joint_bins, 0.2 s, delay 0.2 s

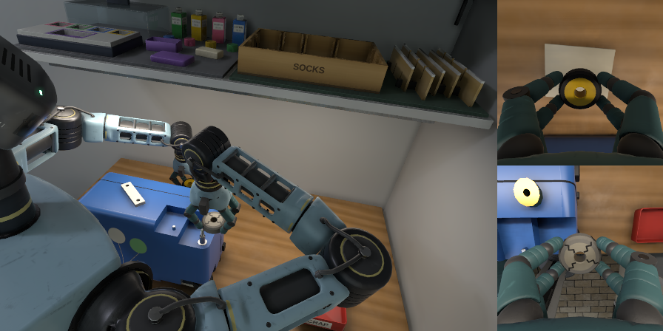R joints 89 38 -74 126 -92 99 -24, 383 -76 262, 19 6 -98, 35 -94 1, 40, tips 19 -28 130, 19 28 131, -19 28 131, -19 -28 131. L joints 86 33 -99 75 -103 72 -24, 608 199 103, 23 8 -97, 34 -94 0, 41, tips 18 28 130, 19 -29 131, -19 -29 131, -19 29 131. Torso joints 693. Base. Camera -38 -393 774, 72 41 -56, 53 -84 8

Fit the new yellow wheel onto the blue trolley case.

119 158 127 133 112 114 102 57 128 128 128 128 129 128 128 129 128 128 127 128 143 129 130 159 115 146 156 54 128 127 128 128 128 128 128 129 128 128 127 128 128 128 128 128
